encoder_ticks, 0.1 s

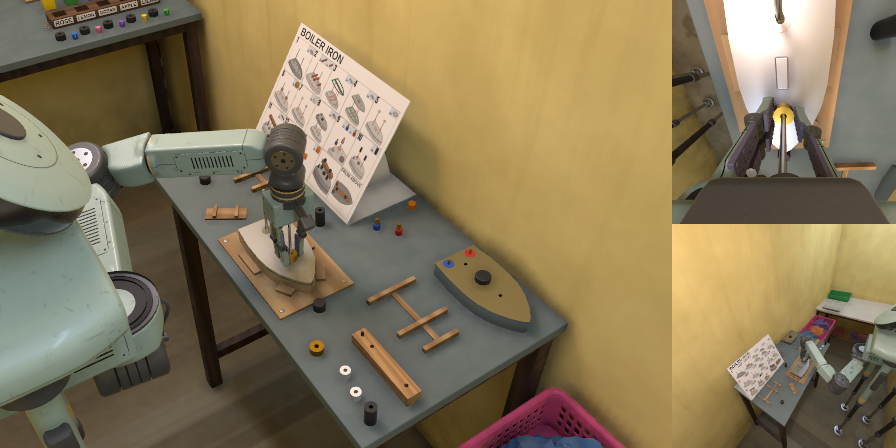R joints -83 101 75 119 73 98 55, 602 153 61, 0 1 -100, 100 -6 0, 25. Torso joints 604. Base. Camera 122 -726 1023, 41 62 -67, 83 -55 0
1105,3197,2903,3398,2884,3162,2674,25,604,0,0,2048

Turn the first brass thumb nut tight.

1102,3201,2904,3398,2880,3156,2979,16,604,0,0,2048
